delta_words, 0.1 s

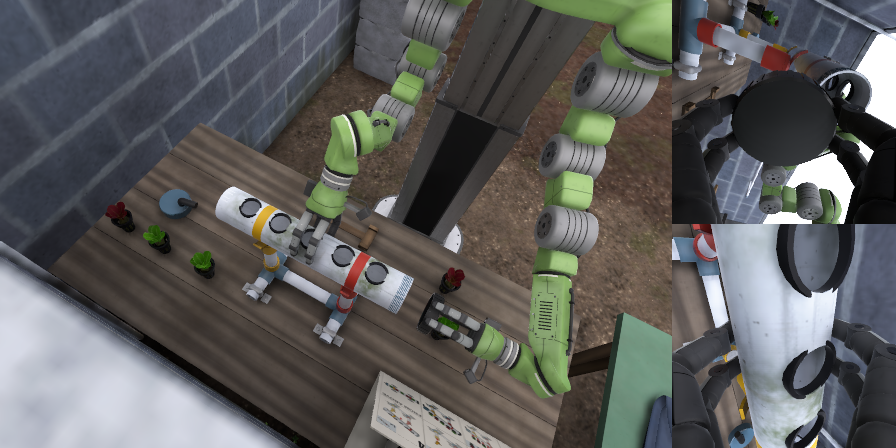R 8 742 359, -26 81 -52, -41 -58 -70, 72, tips 19 -44 146, 18 44 146, -18 44 146, -18 -44 146. L 278 810 238, -87 3 48, -19 -94 -29, 75, tips 18 46 147, 18 -45 147, -18 -45 147, -18 45 146. Base. Camera 1825, 7 87 49, 100 -8 0

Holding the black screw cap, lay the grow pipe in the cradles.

R left 4 down 18 away 3 tipaway 0 close 15t500539490i500442475m500442475r500560475 L right 0 close 15t500476496i504537492m504537492r504463492 B500500500
